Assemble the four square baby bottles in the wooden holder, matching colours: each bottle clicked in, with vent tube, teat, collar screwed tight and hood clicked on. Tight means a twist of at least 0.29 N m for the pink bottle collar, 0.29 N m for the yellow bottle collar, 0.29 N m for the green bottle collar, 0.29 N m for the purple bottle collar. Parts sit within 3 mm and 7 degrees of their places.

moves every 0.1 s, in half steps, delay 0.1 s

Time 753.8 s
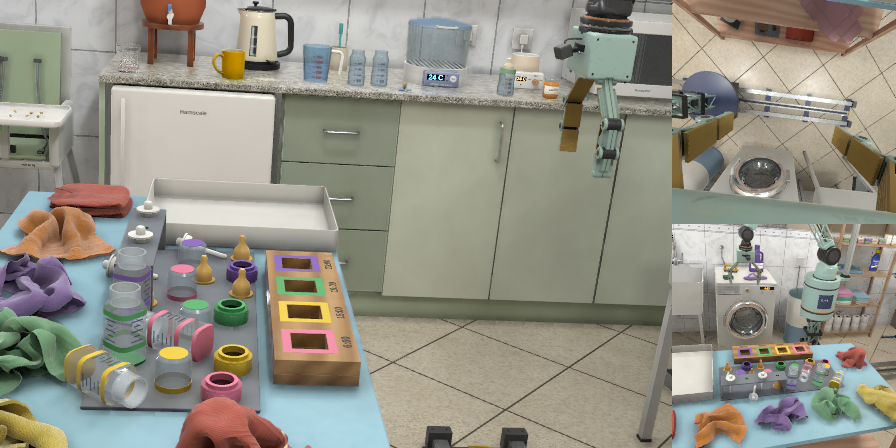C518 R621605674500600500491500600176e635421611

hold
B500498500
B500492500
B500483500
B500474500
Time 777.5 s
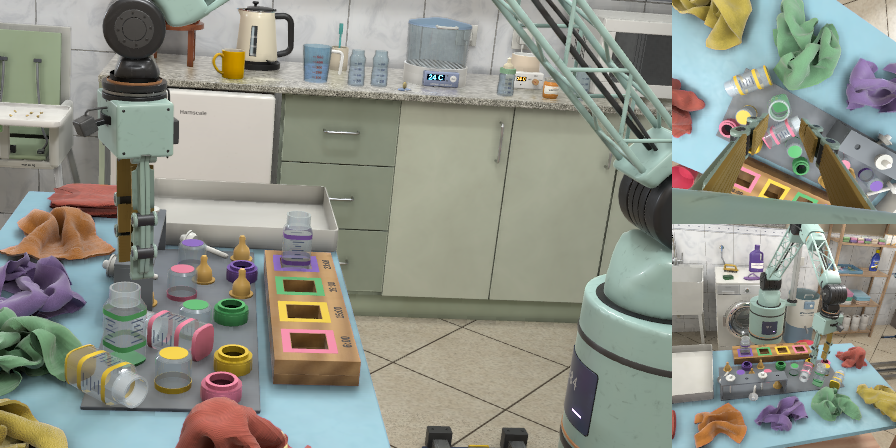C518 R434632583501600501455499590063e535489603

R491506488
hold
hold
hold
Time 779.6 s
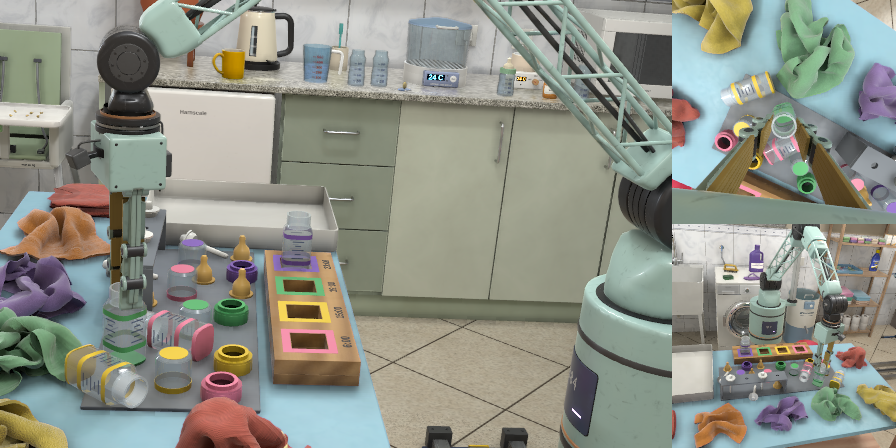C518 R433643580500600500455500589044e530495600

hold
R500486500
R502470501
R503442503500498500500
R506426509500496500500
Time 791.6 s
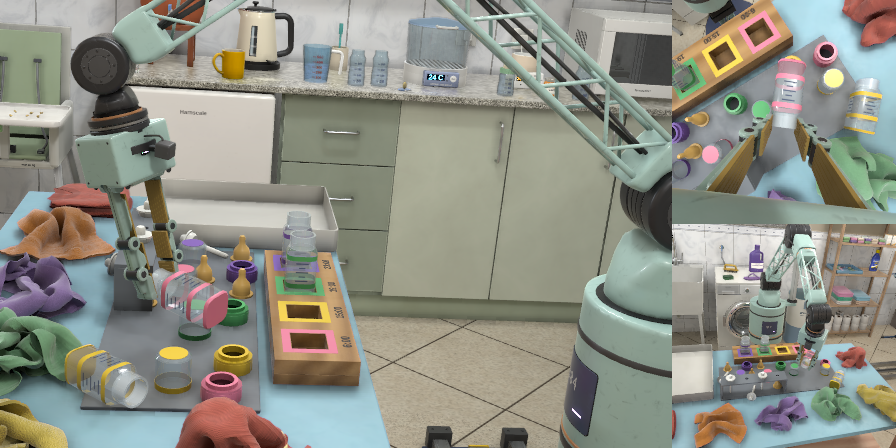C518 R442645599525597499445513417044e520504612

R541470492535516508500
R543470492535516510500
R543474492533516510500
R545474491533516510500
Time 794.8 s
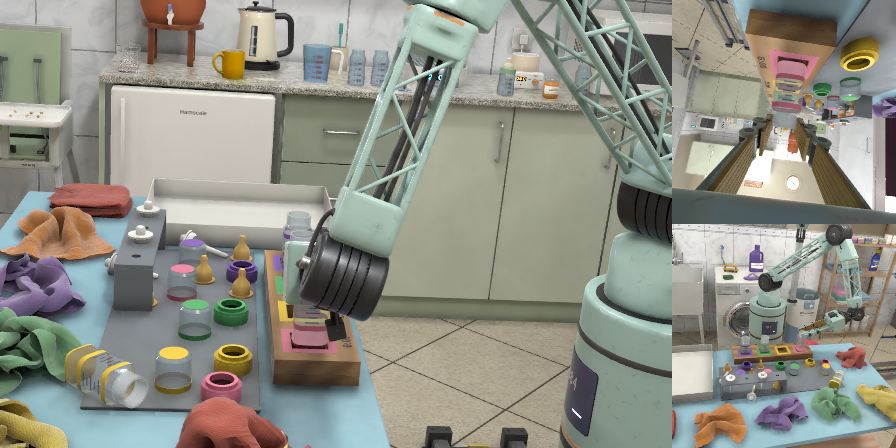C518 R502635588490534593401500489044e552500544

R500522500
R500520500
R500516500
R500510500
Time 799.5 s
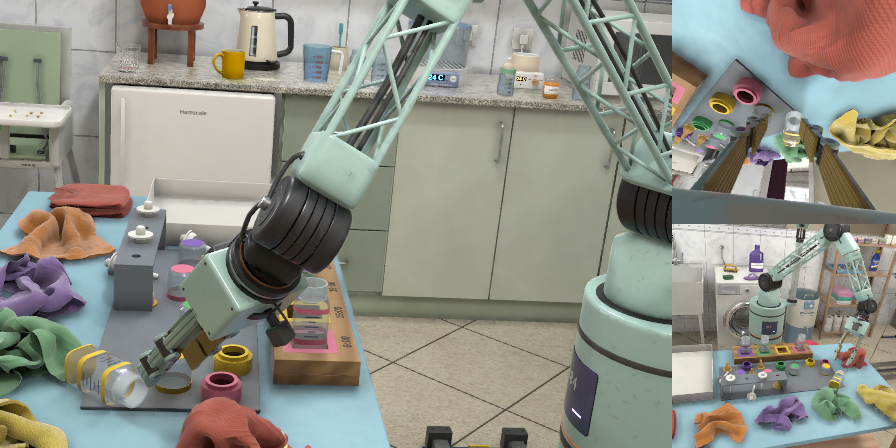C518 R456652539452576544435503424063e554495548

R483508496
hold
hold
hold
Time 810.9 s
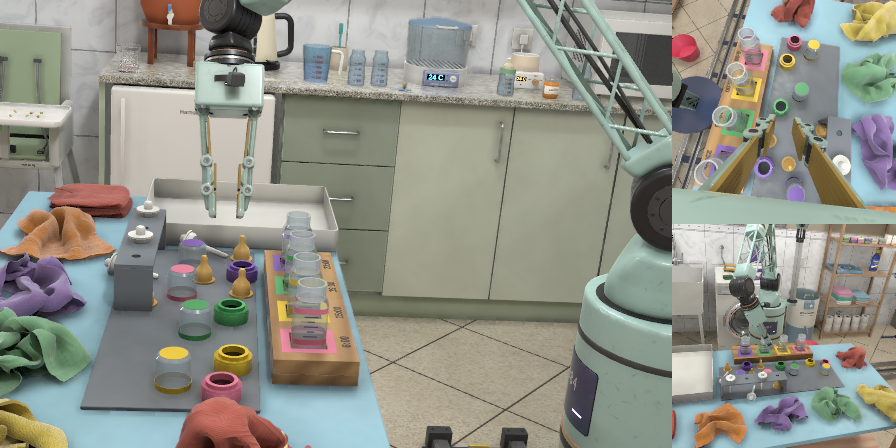C518 R459628647506592460401501487034e546481654

R395512525539502509500
R397514525537500510500
R404518521535500508500
R416518518531500509500
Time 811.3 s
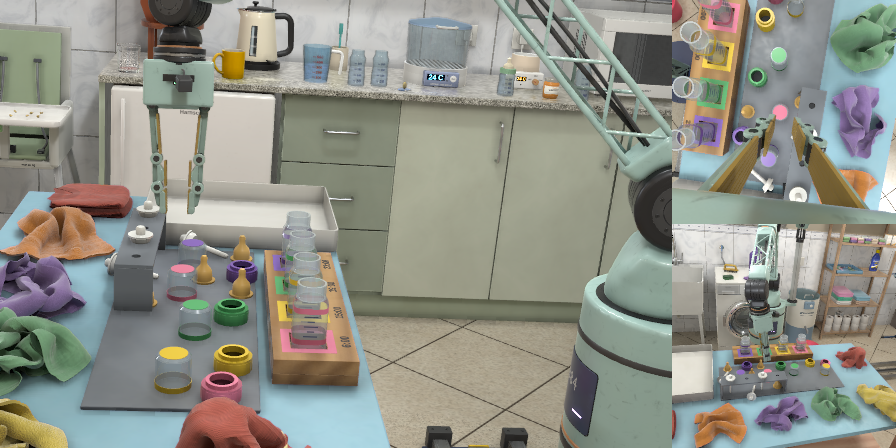C518 R437630653504599485401502487034e535489646

R439516511520500507500
R465514506
R484510502
R496504499
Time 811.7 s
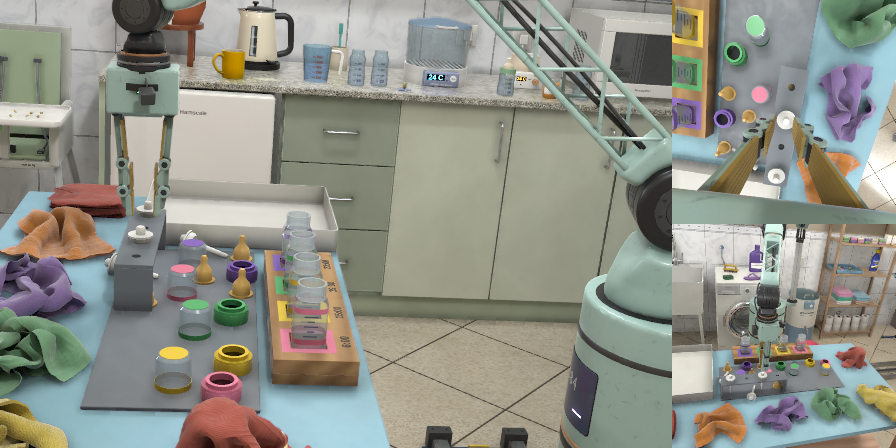C518 R424633656502600499401502487034e527496641

R500500498
hold
hold
hold
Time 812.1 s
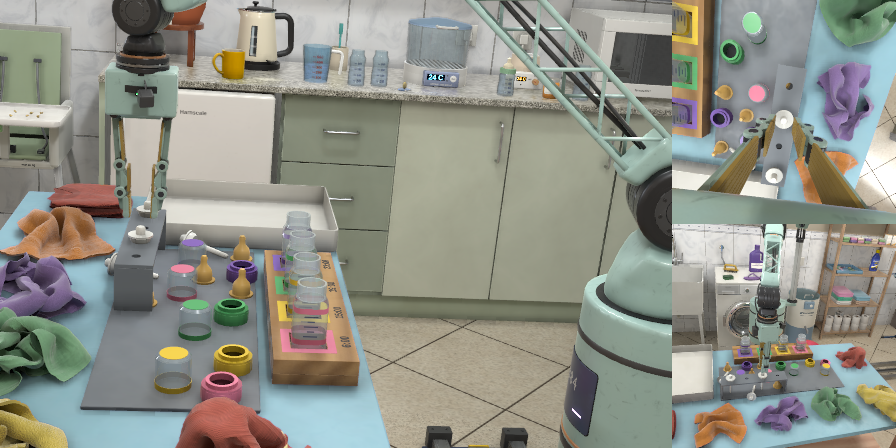C518 R423634656500600500401500487034e527496641

R500508500
R500520500
R500532502
R500536502
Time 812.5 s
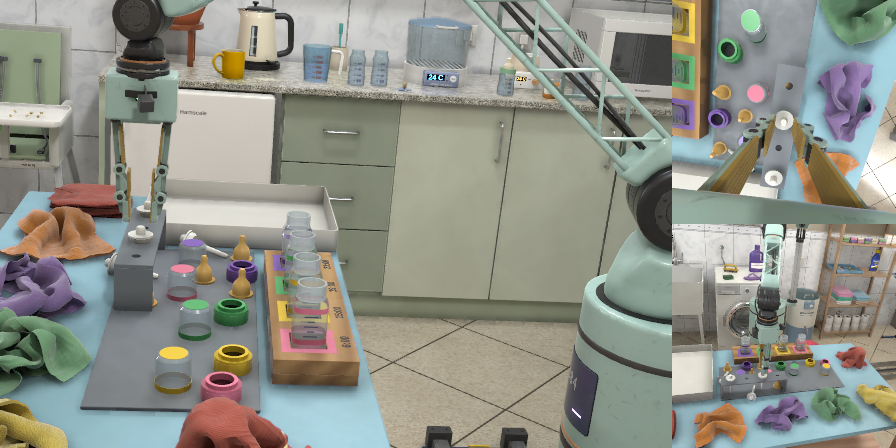C518 R423637656500600500401500487034e527497641

R500530500
R502518500
R502508500
hold
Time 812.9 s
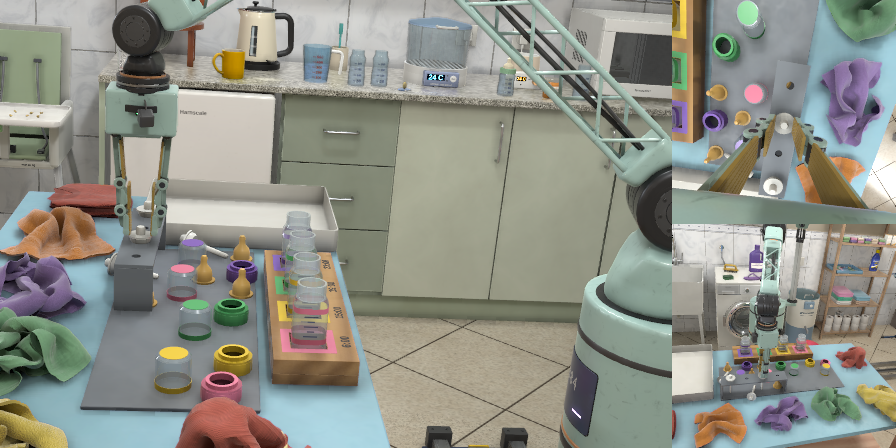C518 R424642656500600500401500487034e525499642

hold
R498498500500500500478
hold
R500500500
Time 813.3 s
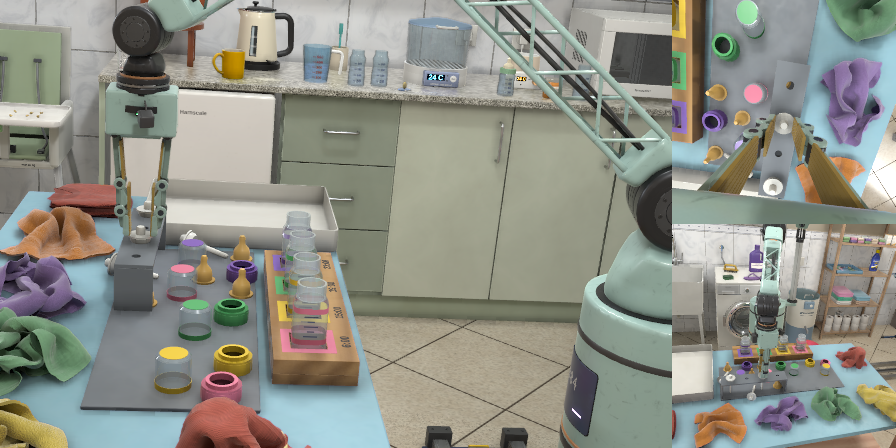C518 R423642656500600500401500487030e525499642

hold
hold
hold
R500500500500500500494
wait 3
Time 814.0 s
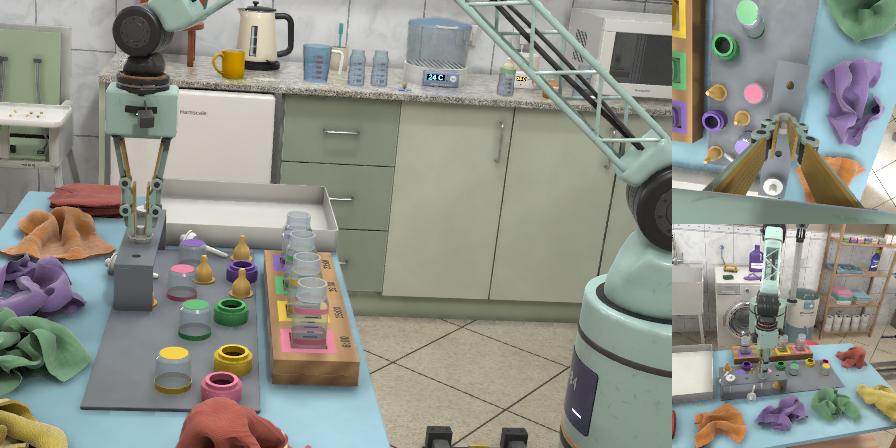C518 R423642656500600500401500487016e525499642

hold
hold
R500490500
R500474500
R500446500
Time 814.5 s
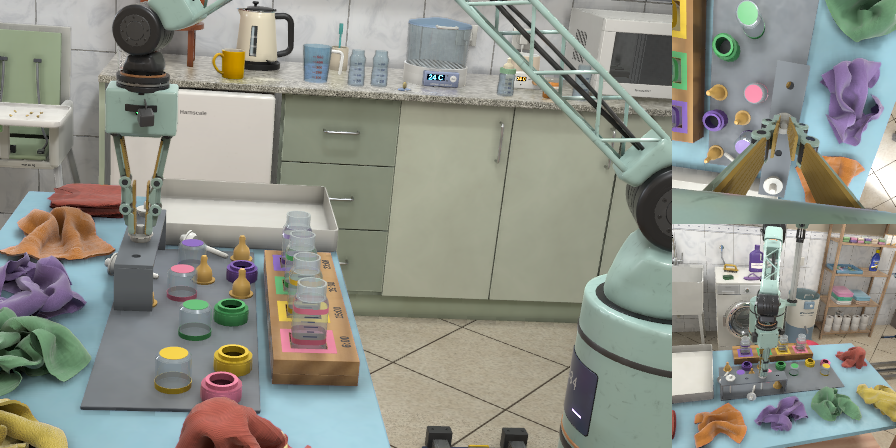C518 R423641656500600500401500487016e525499642

R501426498
R501414498
R503414497
R522424490
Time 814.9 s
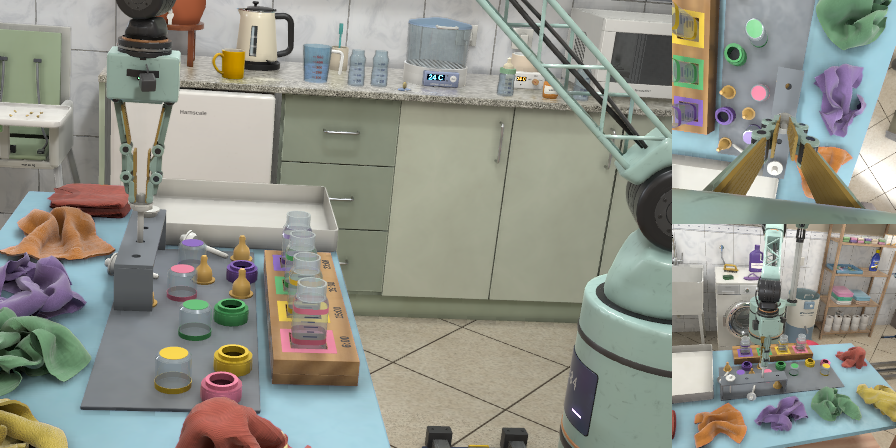C518 R423625656499600500401499487016e530493641

R544438479
R566452468
R581462460
R588472456500502498500
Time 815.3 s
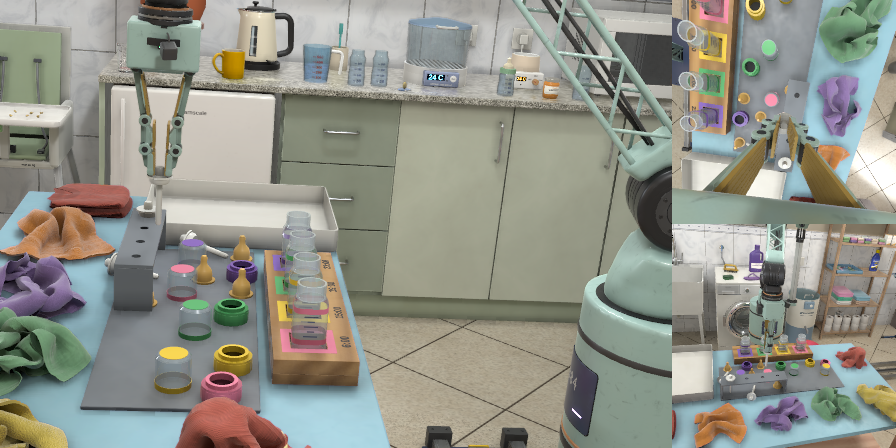C518 R434612650498600500401498488016e541482638

R590478454
R590484454
R592488455
R592490455
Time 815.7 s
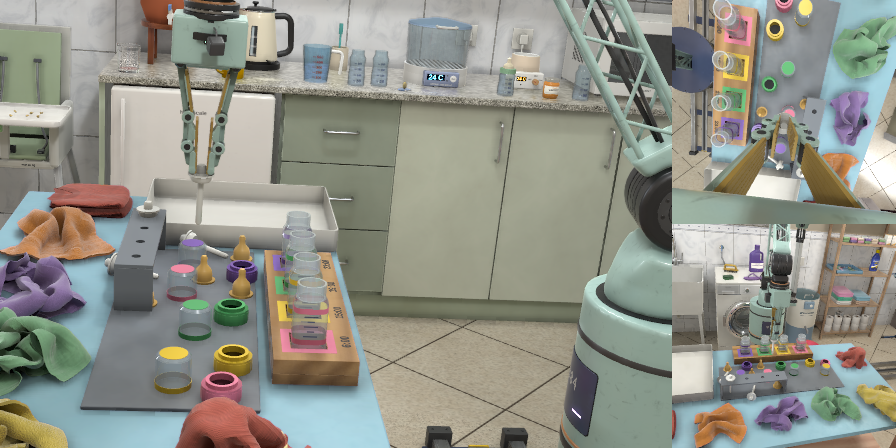C518 R454608640497600501401498488016e558469632

R592492455
R592494455499502494500
R592496455
R592500453
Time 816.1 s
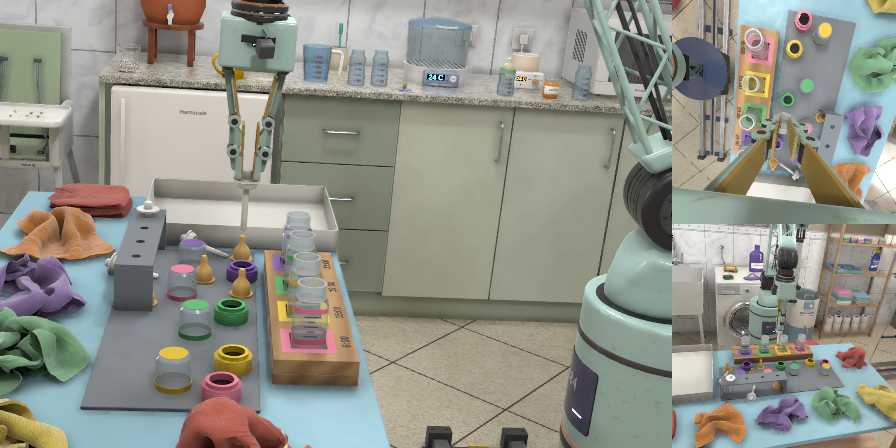C518 R474606631498600501401498489016e574460627

R590502456
R584504457
R574506464
R554508475
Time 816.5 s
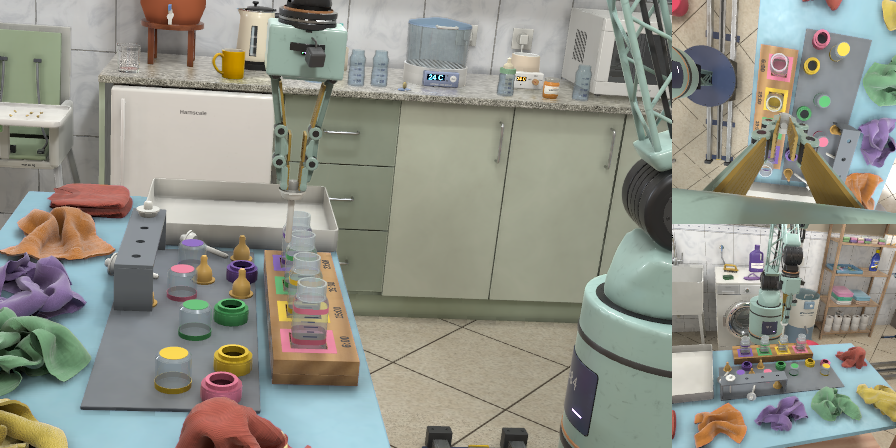C518 R493606621498600501401498489016e589453623

R532510486
R513508493
hold
hold
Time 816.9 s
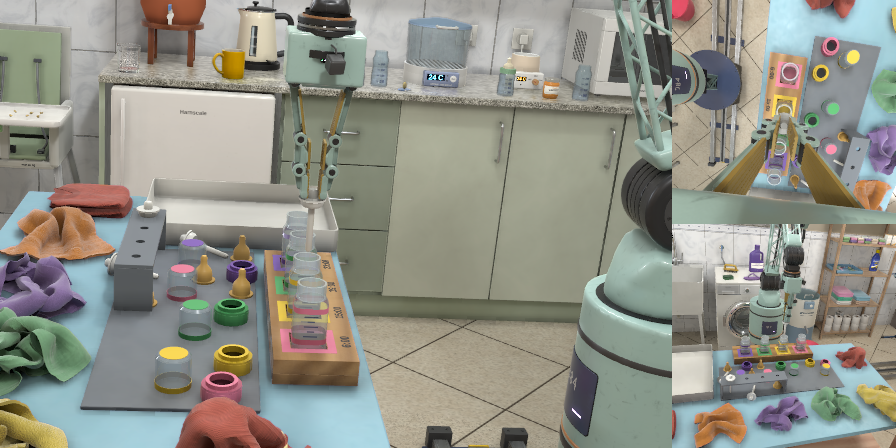C518 R499608618500600500401500489016e594452622

hold
R500512500
R500528500
R498546499
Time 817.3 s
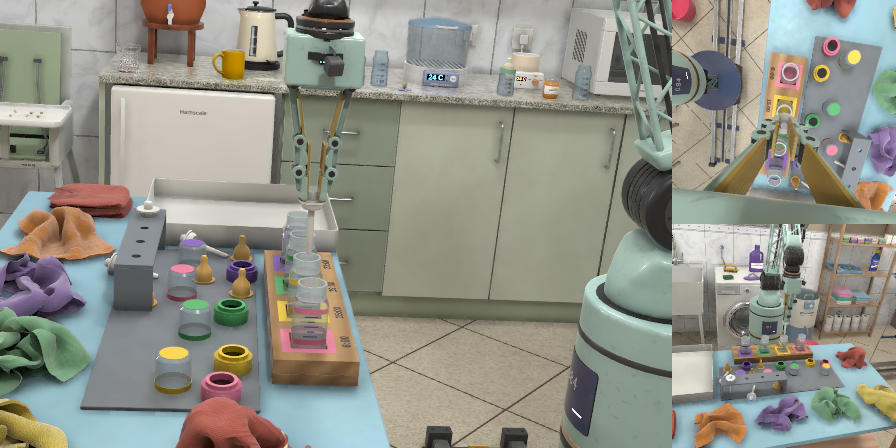C518 R499610618500600500401500489016e592452622

R498556499
R498568500500500502500
R500572500
R500560500
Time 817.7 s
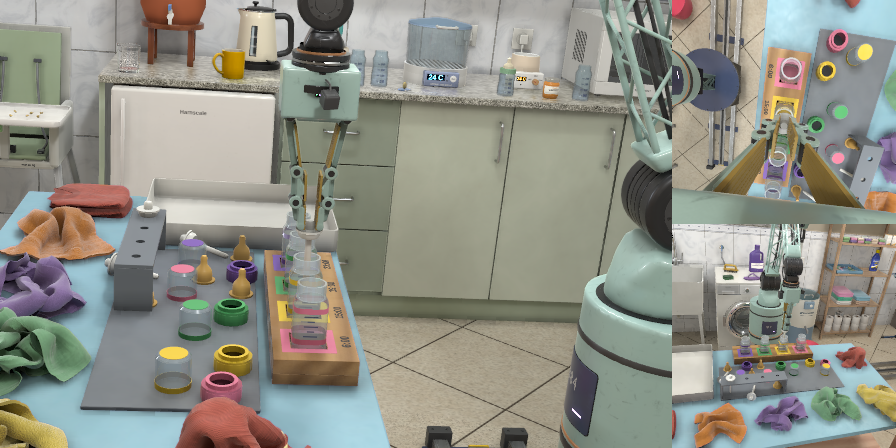C518 R499623618500600500401500489016e584455622

R500542500
R500528500
R500520500
R500510500
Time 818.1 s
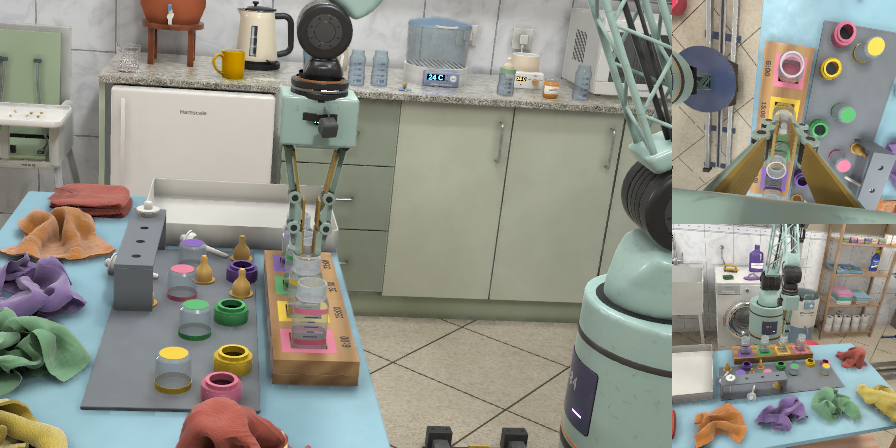C518 R499632618500600500401500489016e577459621

hold
hold
R500502500500500500514
hold
hold
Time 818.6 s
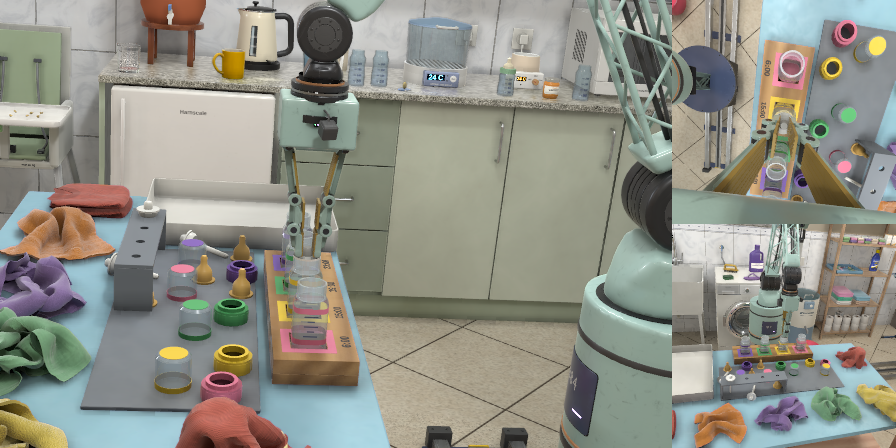C518 R499633618500600500401500489016e576459621

hold
hold
hold
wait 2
R500488500
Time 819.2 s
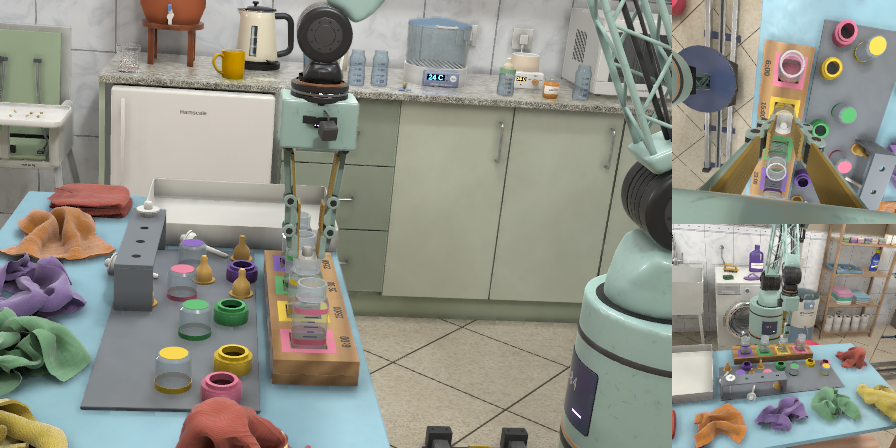C518 R499633618500600500401500489030e576459621

R499474502
R487460513
R470458528500500500504
R448466550
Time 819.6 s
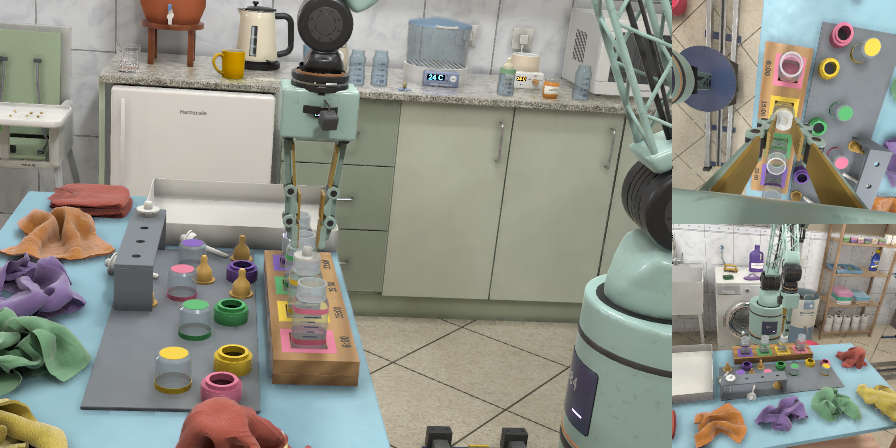C518 R498628619499600500401499489030e579457622

R432478566
R423490574
R421496574
R421502574502502501500
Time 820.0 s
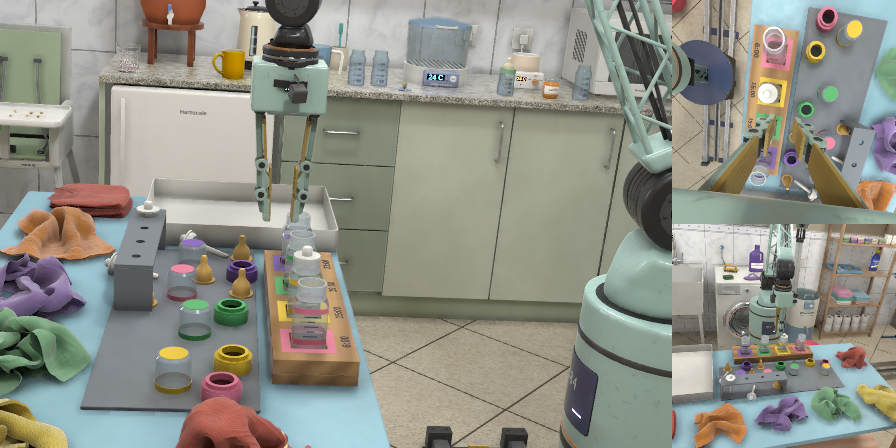C518 R484622632500600499401500489034e574460628

R421506574
R422508576
R422510576
R422512576
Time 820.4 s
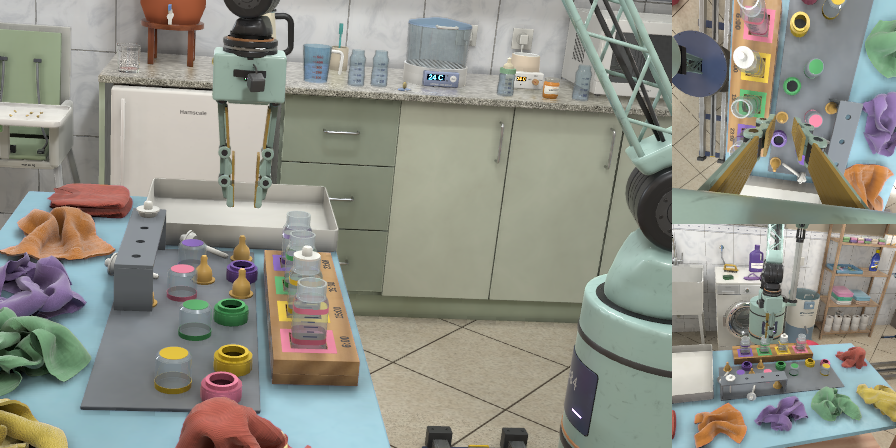C518 R467622648501600499401501490034e561468636

R421514574
R421516574503502503500
R423516574
R423518574
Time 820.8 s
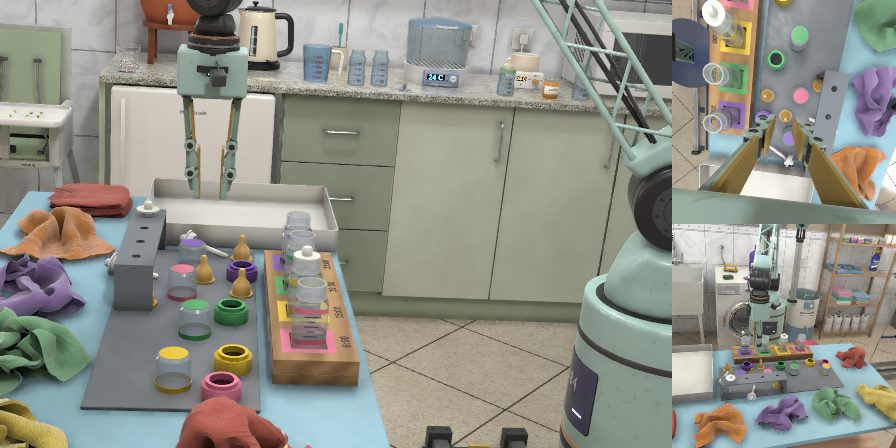C518 R451625664501600499400501491034e548478644

R421518574
R422522576
R425522574
R428524569
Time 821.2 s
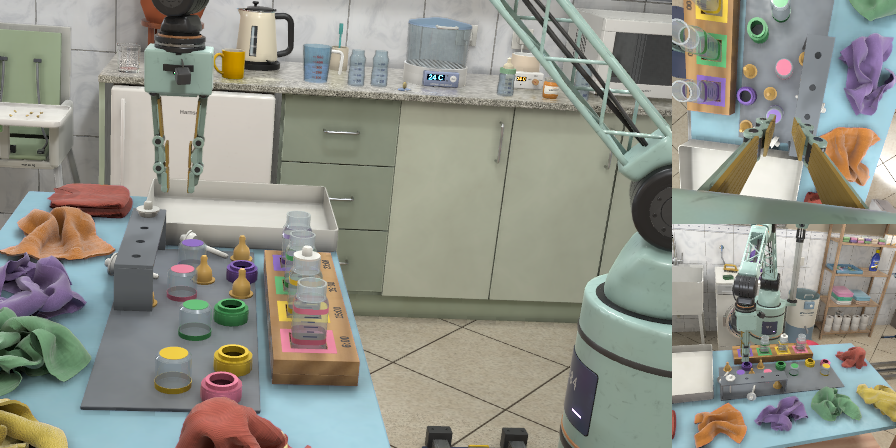C518 R434628680502600499400502491034e535491654

R436524561
R453522544503502505500
R474516527
R486508512
